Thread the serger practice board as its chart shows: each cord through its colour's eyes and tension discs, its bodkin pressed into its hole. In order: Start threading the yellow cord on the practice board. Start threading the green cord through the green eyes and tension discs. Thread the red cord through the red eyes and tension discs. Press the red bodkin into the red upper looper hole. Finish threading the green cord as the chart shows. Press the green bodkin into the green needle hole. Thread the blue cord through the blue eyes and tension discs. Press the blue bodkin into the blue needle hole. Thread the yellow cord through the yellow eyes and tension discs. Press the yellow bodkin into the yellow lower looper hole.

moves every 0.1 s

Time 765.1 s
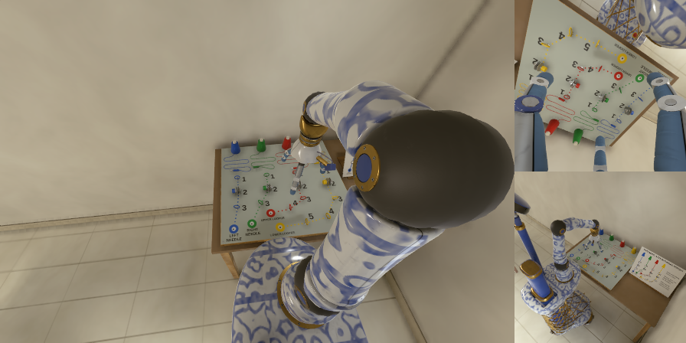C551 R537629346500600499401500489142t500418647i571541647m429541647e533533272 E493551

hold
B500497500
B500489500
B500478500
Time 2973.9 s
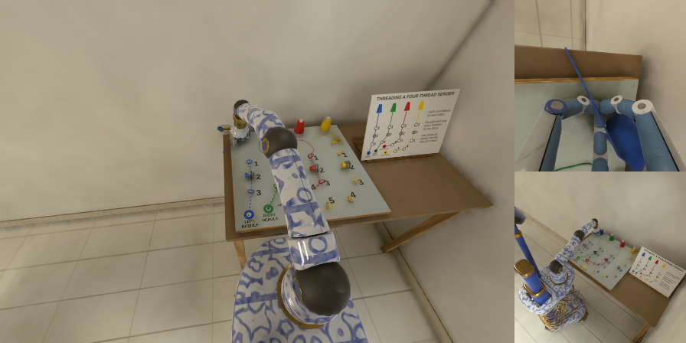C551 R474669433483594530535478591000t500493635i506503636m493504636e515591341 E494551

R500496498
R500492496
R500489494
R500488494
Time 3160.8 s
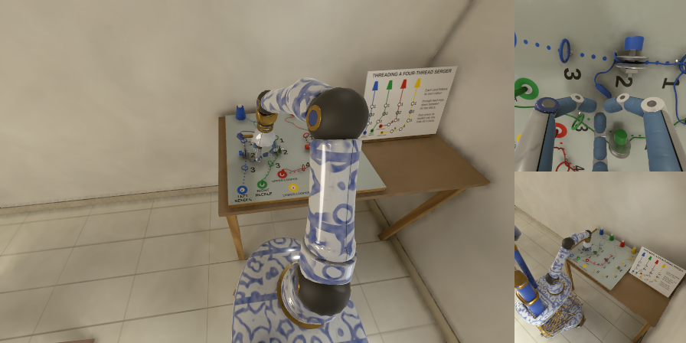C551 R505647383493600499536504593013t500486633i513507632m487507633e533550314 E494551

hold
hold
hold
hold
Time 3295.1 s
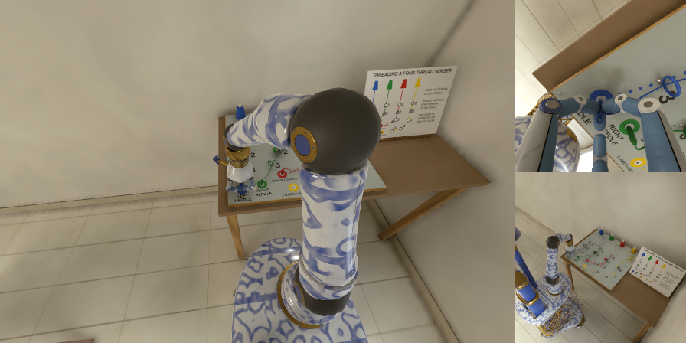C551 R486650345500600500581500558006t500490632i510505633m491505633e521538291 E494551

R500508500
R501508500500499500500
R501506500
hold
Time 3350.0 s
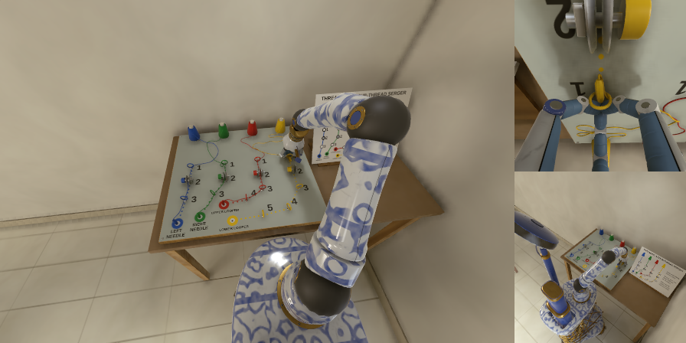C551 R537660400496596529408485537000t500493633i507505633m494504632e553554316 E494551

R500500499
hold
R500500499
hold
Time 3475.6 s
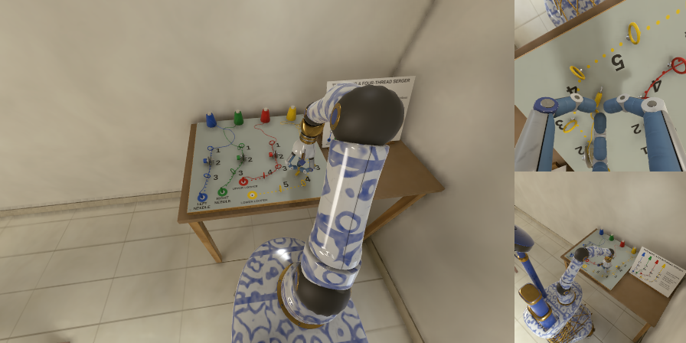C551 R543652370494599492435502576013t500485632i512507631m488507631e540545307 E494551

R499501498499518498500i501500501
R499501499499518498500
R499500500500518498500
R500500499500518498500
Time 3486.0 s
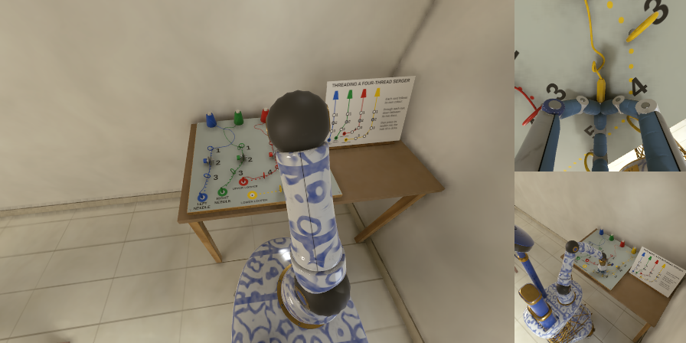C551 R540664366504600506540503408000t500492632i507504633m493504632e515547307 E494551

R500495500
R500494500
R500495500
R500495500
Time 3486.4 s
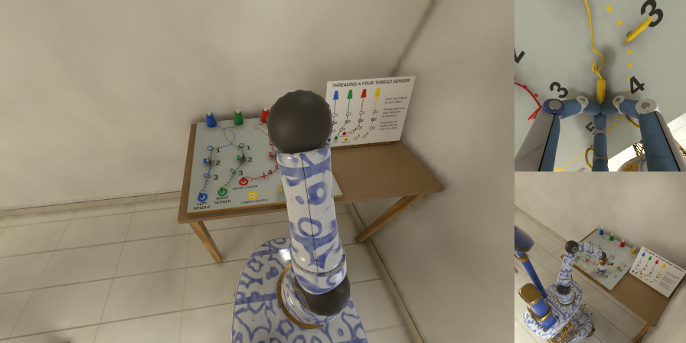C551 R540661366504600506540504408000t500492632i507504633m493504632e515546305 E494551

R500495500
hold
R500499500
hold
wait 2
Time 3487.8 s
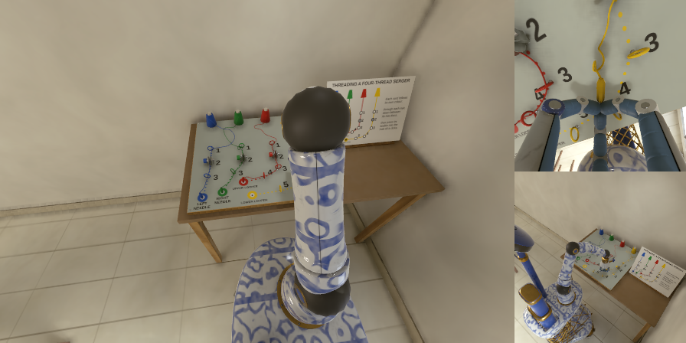C551 R544653366500600499569499428000t500492633i507504633m493504632e520544304 E494551

R506496499498482500500
R506496499498483500500
R507496500498483500500
R507497500498482501500
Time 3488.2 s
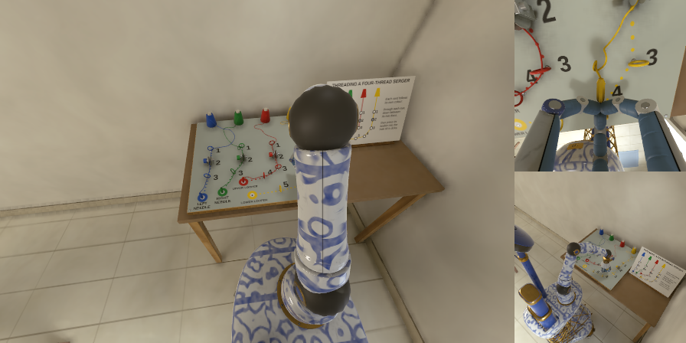C551 R546651366501600496586497449000t500492633i507504633m493504632e523544304 E494551

R507498500498482501500
R507498501499483500500
R507499501499483499500
R507499501499483499500
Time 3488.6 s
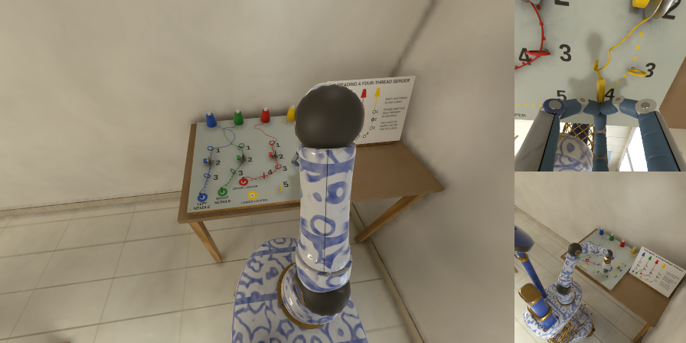C551 R550650366502600494596497473000t500492633i507504633m493504632e525544305 E494551

R506499502499483499500
R505499503498482499500
R505499503498482499500
R505499504499483499500
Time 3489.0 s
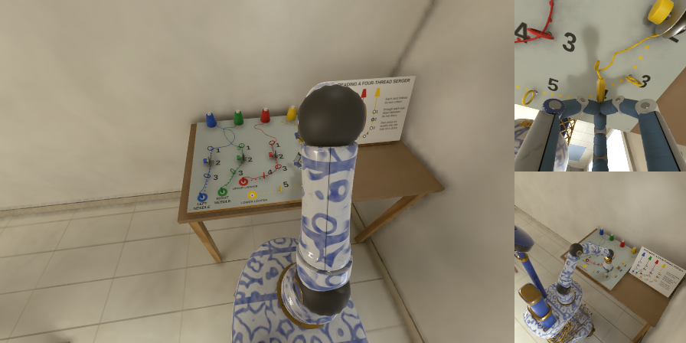C551 R552650367505600493600495500000t500492633i507504633m493504632e526545306 E494551

R504499504499483499500
R504499504499482499500
R504500505499482499500
R504500505499483499500
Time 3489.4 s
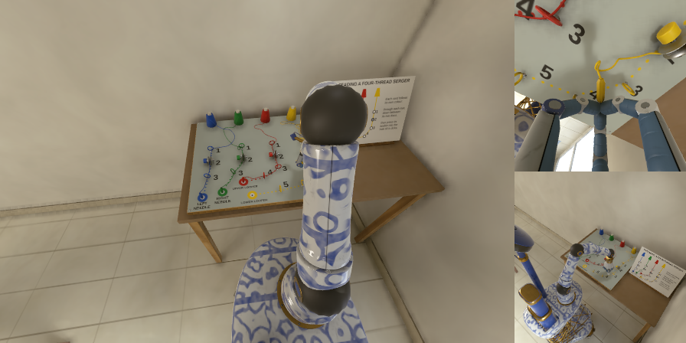C551 R554650369508599493596494527000t500492633i507504633m493504632e528545308 E494551

R503499506499483499500
R502499505499482499500
R502500505500482499500
R502500506500483499500
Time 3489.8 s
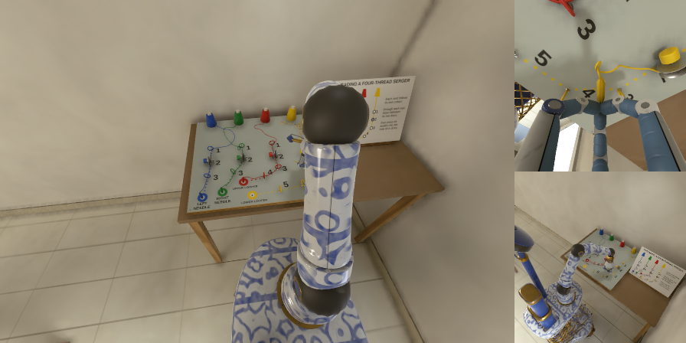C551 R555650372511599494585493552000t500492633i507504633m493504632e529546309 E494551

R502499507500483499500
R500500507500482499500
R500500506500482499500
R500500506500483499500
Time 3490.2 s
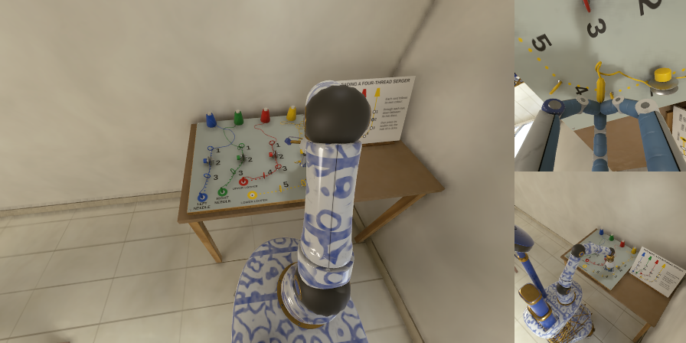C551 R555650375514599497568493573000t500492633i507504633m493504632e530546309 E494551

R499500507500483499500
R499500507500482499500
R498500507500482500500i498496497
R498500507500483499500
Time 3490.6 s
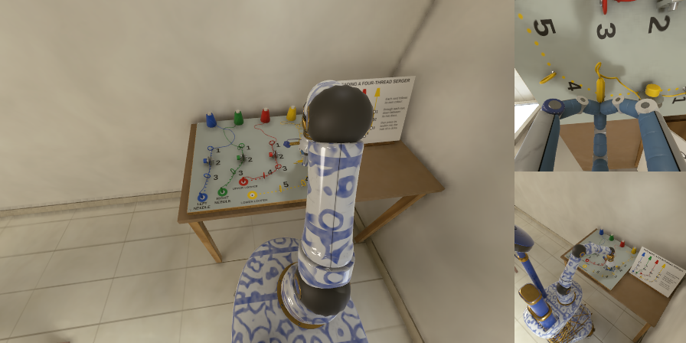C551 R555650378515599501546492588000t500492633i507504633m493504632e531546310 E494551

R498500507500483499500
R497500506500482499500
R497500506500482499500
R497500506501483500500
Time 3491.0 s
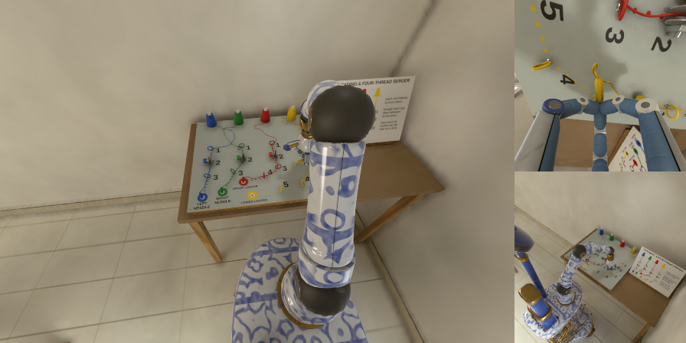C551 R554650381515599505520492598000t500492633i507504633m493504632e532546310 E494551

R496500506501483500500
R496500506501483499500
R496500506501482499500
R496500505501482499500
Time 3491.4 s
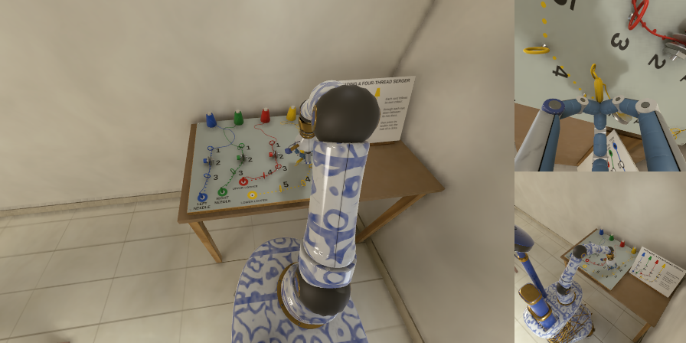C551 R552650384514598510493491599000t500492633i507504633m493504632e533546309 E494551

R495500505501483499500
R495500505501483499500
R495499505501482499500
R496499505501482499500
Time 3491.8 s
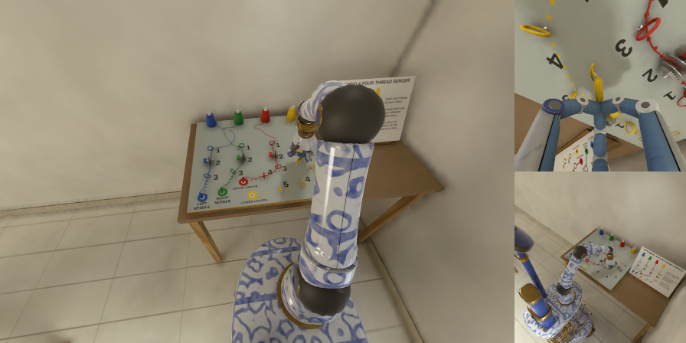C551 R550650387513598515467490594000t500492633i507504633m493504632e534546309 E494551

R495500505501483499500
R495500505501483500500
R495500505501482500500
R495500505501483499500
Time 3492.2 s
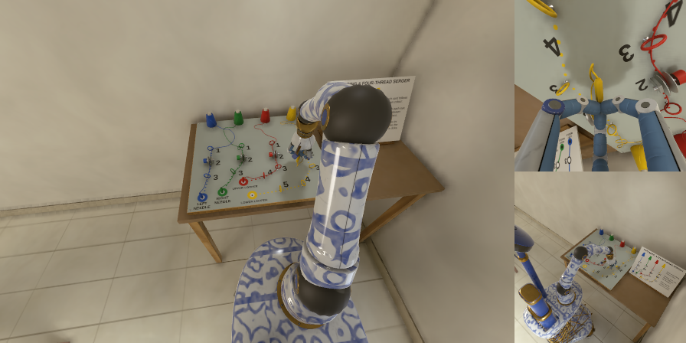C551 R547650389509598519443489582000t500492633i507504633m493504632e537546309 E494551

R497500503501490499500
R499499501
hold
hold
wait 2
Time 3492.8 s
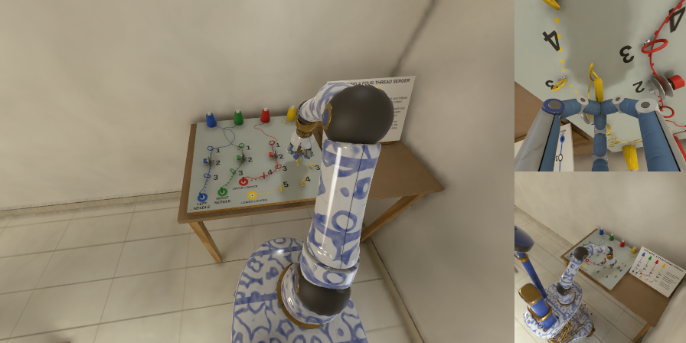C551 R547650389508598520438489578000t500492633i507504633m493504632e537546308 E494551

R500500503502496499500
R501500506505492499500
R502499508507489498500
R503499509508487498500
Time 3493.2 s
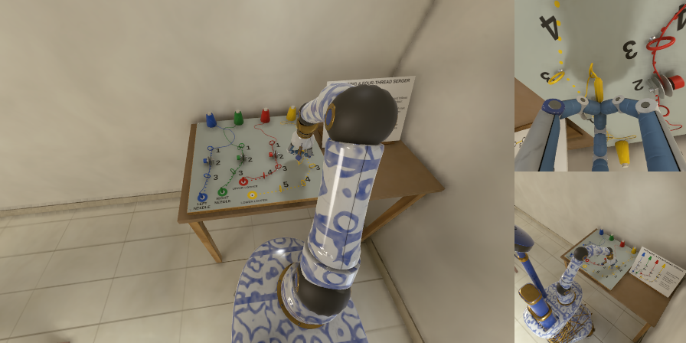C551 R547650392508596527431486571000t500492633i507504633m494504632e538545308 E494551

R506500510508487498500
R510500510507487499500
R512501508507487499500
R514502507507487499500
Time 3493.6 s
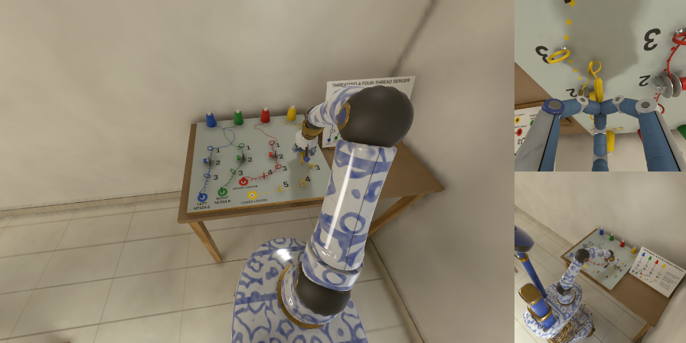C551 R551650396503592538418481553000t500492633i507504633m494504632e544545307 E494551

R513502504505491500500
R513502502503494500500
R511502501502496500500
R510502501502497501500
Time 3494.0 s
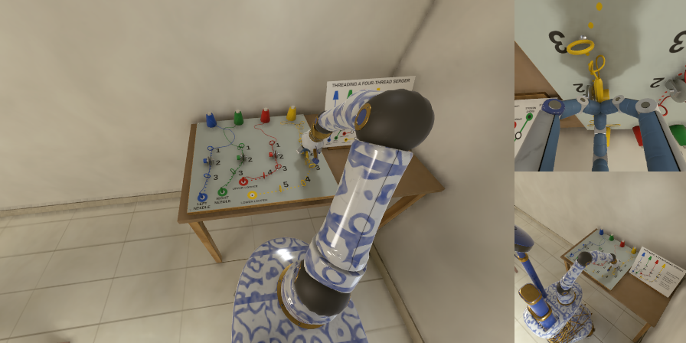C551 R556651398499590543412479543000t500492633i507504633m494504632e551546306 E494551

R508501500502498501500
R506501499501498500500
R503501500
hold
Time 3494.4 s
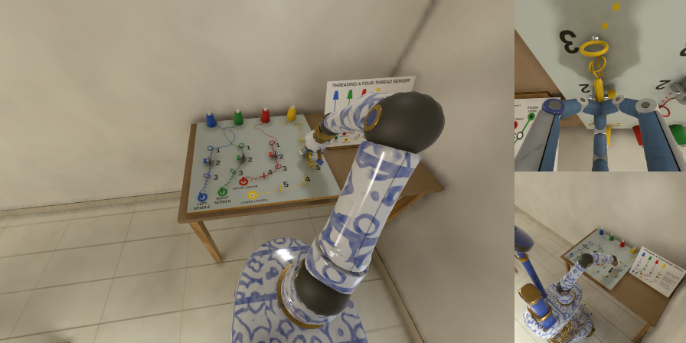C551 R559652398497590544411478540000t500492633i507504633m494504632e554547306 E494551

hold
Ri497497498
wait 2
R500500498
R500501497
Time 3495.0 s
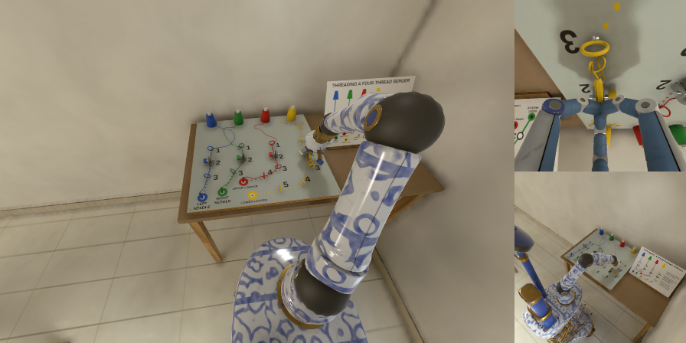C551 R559652398497590544411478540000t500492633i507504633m494504632e554547305 E494551

R500501496
R499501496500499500500
R499502496
R500503495
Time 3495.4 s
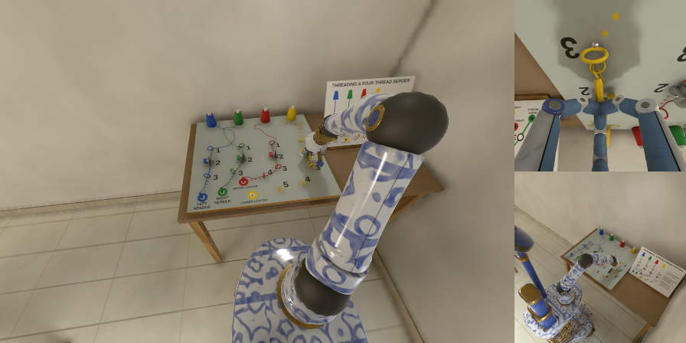C551 R558653396497589545411478539000t500492633i507504633m494504632e554546305 E494551

R500502494
R500502495499499500500
R501502495
R501502495499499500500
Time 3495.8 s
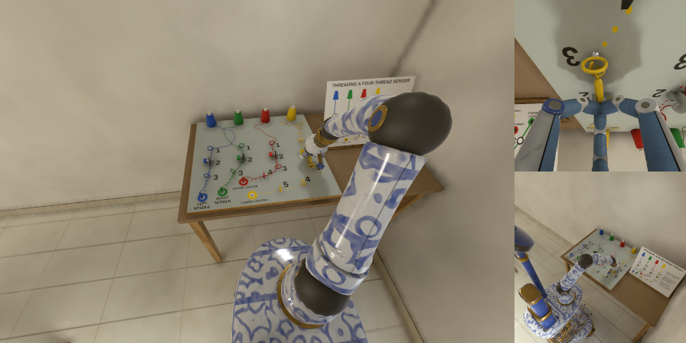C551 R559654394497590544410478539000t500492633i507504633m494504632e555546304 E494551

R500502494499499500500
R501502494498499500500
R502502495
R501502495498499500500
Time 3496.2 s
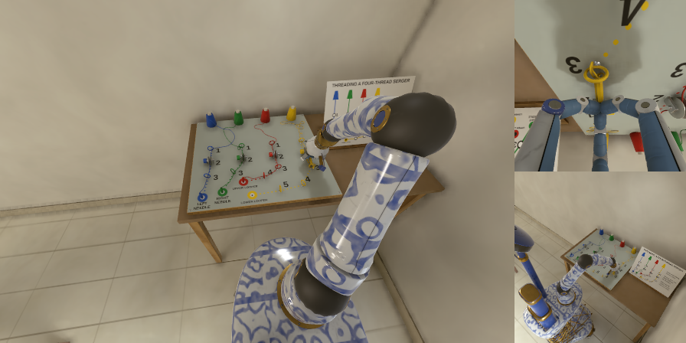C551 R559655391496591542410479538000t500492633i507504633m494504632e556546303 E494551

R500503495497499499500
R501503495497499499500
R501502495497498500500
R501502495497498500500
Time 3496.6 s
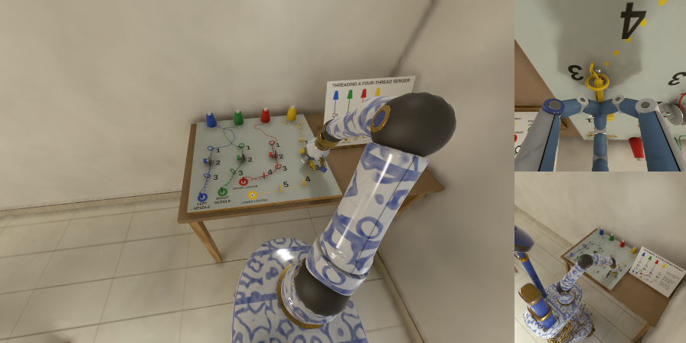C551 R559656389496592538409481537000t500492633i507504633m494504632e556546303 E494551

R500503495497498500500
R500503495496497499500
R500503496496497499500
R500502496496498499500
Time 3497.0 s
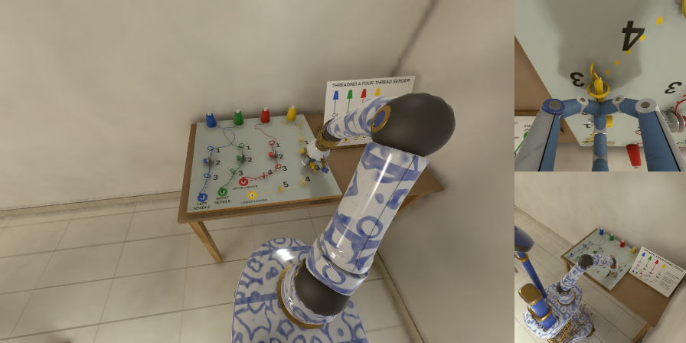C551 R559657387495594533407484534000t500492633i507504633m494504632e556546304 E494551

R501502496496498500500
R501502497497498500500
R500503497497499500500
R500502498498499499500
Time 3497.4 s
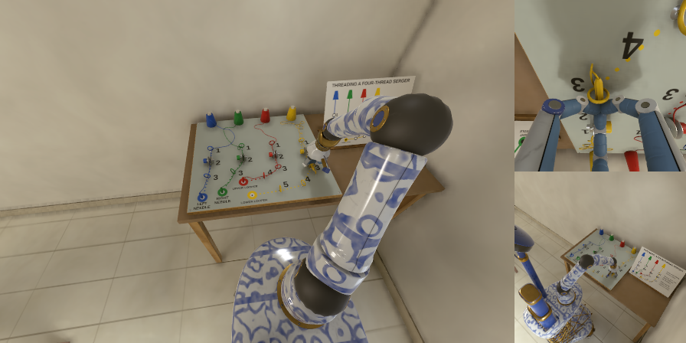C551 R559659385495596528407485533000t500492633i507504633m494504632e556547305 E494551

R501502498498499499500
R500502499
R500502499499499500500
R500502499
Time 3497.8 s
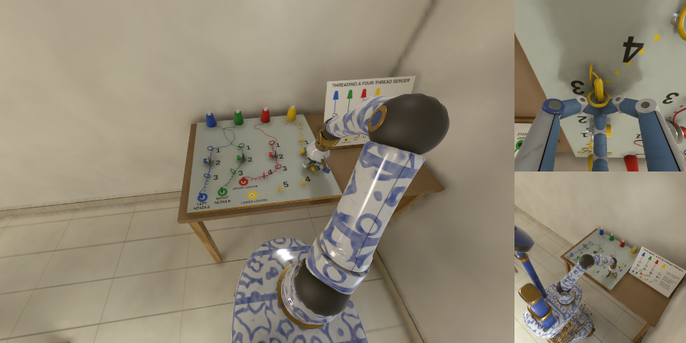C551 R560660384495596526406487531000t500492633i507504633m494504632e556548306 E494551

hold
Ri497498498
hold
hold
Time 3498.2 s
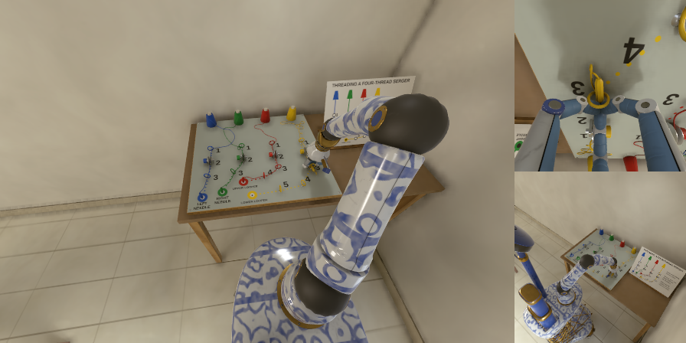C551 R560660384495597526406487531000t500492633i507504633m493504632e556548306 E494551

hold
hold
hold
hold
hold
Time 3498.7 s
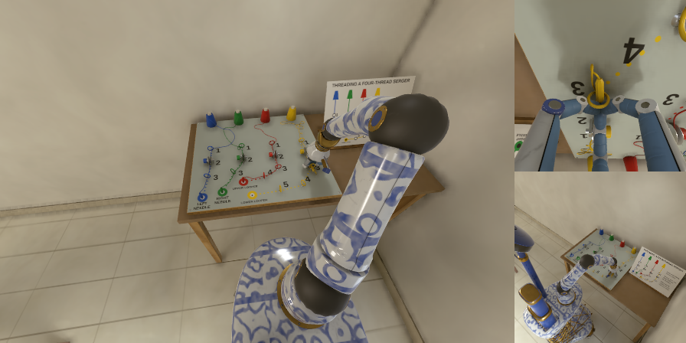C551 R560660384495597526406487531000t500492633i507504633m493504632e556548306 E494551

hold
hold
hold
hold
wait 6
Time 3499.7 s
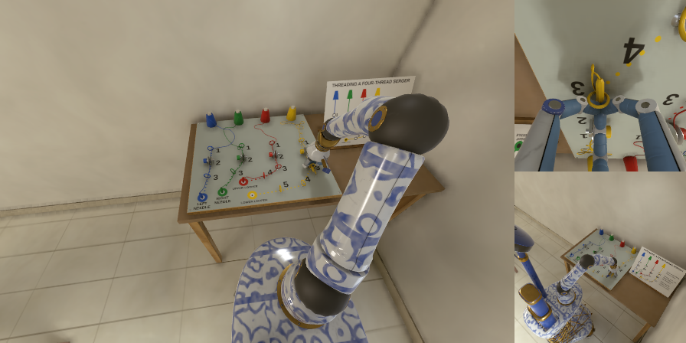C551 R560660384495597525406487531000t500492633i507504633m493504632e556548306 E494551

hold
hold
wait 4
R500500499502501500500
R501499499505502501500
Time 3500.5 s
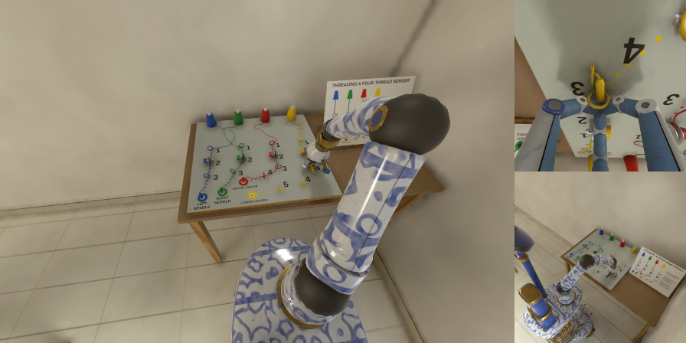C551 R560660384495596528406486532000t500492633i507504633m493504632e556547305 E494551

R501499499506502501500
R501499498506502501500
R501499499506502501500
R501499498505501501500
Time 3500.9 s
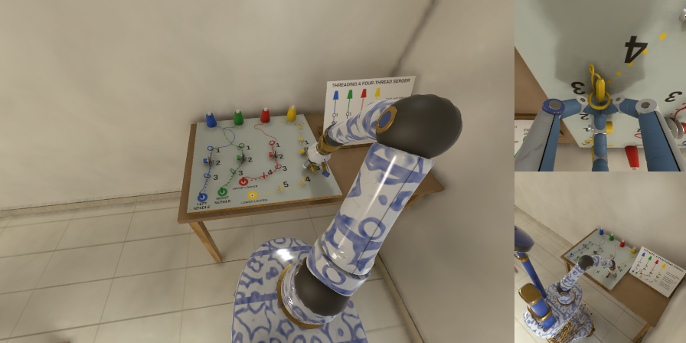C551 R560659384495593536407482533000t500492633i507504633m493504632e557546303 E494551

R501499498503501501500
hold
R500499499501500500500
hold
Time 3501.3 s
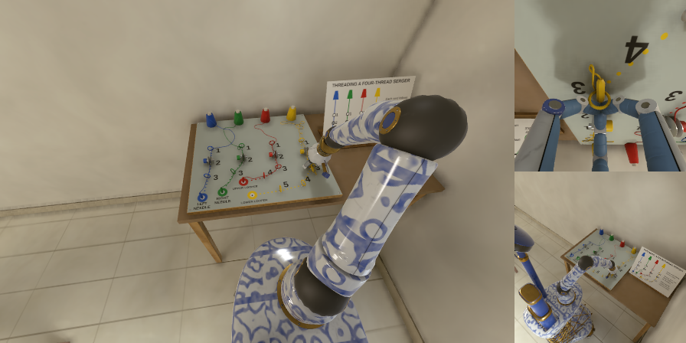C551 R560659384494592538407481532000t500492633i507504633m493504632e558546301 E494551

hold
R500499499502501501500
R500499499504501501500
R501499498506500501500
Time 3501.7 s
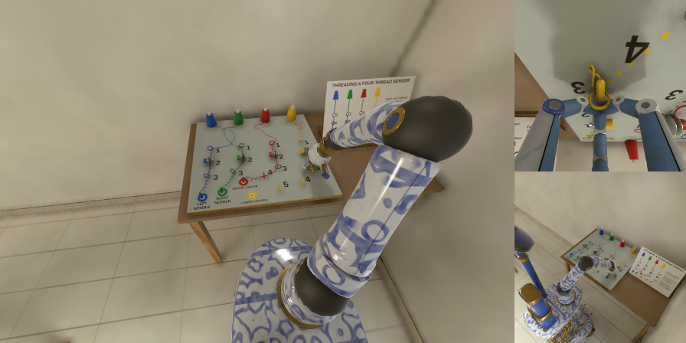C551 R560659384494591541408479532000t500492633i507504633m493504632e559546301 E494551

R500499498506500501500
R500499498506500501500
R500498499505500501500
hold
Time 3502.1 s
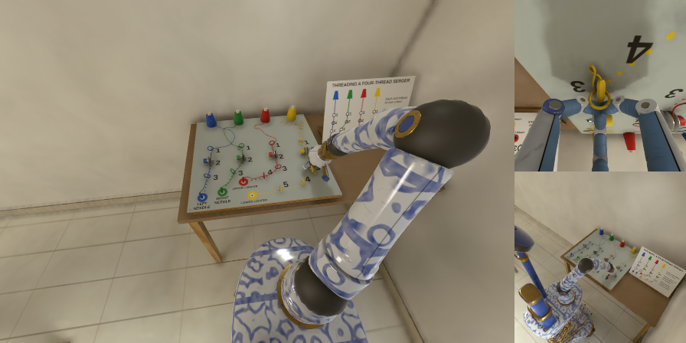C551 R560659384492587548408476530000t500492633i507505633m493504632e562546298 E494551

hold
R500500499501500500500
hold
hold
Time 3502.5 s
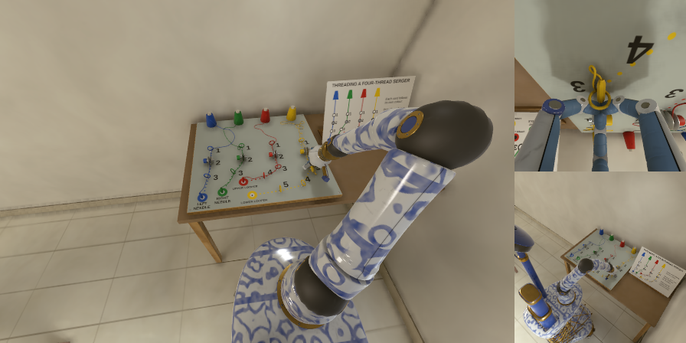C551 R560659384492587549408475530000t500492633i507505633m493504632e563546298 E494551

hold
hold
hold
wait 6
R501499499498502500500
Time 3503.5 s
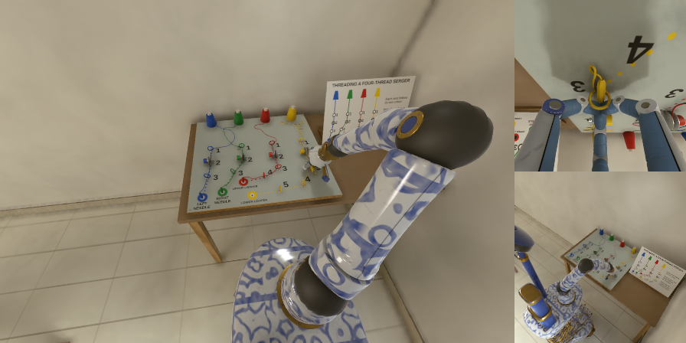C551 R560659384492587549408475530000t500492633i507505633m493504632e563546298 E494551

R501500499497503500500
R501500499497503499500i498496498
R501499498496503499500
R500499498496503499500
